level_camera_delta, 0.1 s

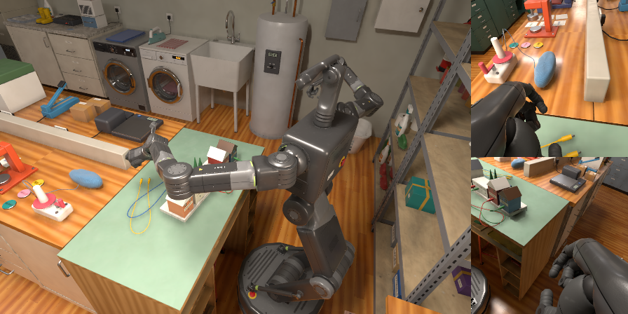R 467 734 1441, -7 92 -40, -99 0 16, 8, tips 18 30 106, 18 64 108, 6 43 74, -10 40 66, -22 39 60. L -422 838 1001, -7 88 46, 99 0 14, 30, tips 16 -17 107, 16 -80 113, 6 -44 74, -10 -41 67, -21 -39 59. Base. Camera 1865, 1 63 78, 100 -2 0

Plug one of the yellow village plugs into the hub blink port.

R500500500500500500501t500499500i500500500m500500500r500500500l500500500 L500553499500500500488t501492499i501509495m500500500r500500501l500500500 B500500500
